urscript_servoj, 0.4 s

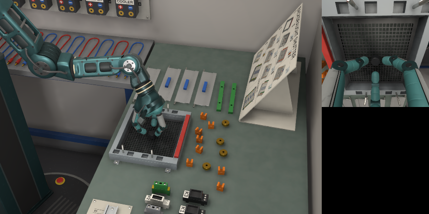R joints -32 21 73 -28 -64 -132, 502 212 45, 0 2 -100, -98 18 0, 36, tips 0 -27 152, 23 13 153, -22 13 152. Torso joints 818. Base. Camera 1127 -586 1022, -44 61 -66, 83 56 -4
servoj([-0.5592, 0.3582, 1.2748, -0.4869, -1.1216, -2.2987])
rq_move(193)
set_thumb([0.000, -0.027, 0.152])
set_index([0.023, 0.013, 0.153])
set_middle([-0.022, 0.013, 0.152])
set_torso([0.818])
set_base([0.000, 0.000, 0.0000])

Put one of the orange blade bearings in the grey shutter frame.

servoj([-0.6115, 0.4167, 1.3671, -0.5562, -1.3676, -2.1771])
rq_move(192)
set_thumb([0.000, -0.026, 0.153])
set_index([0.023, 0.014, 0.153])
set_middle([-0.023, 0.014, 0.152])
set_base([0.000, 0.000, 0.0002])
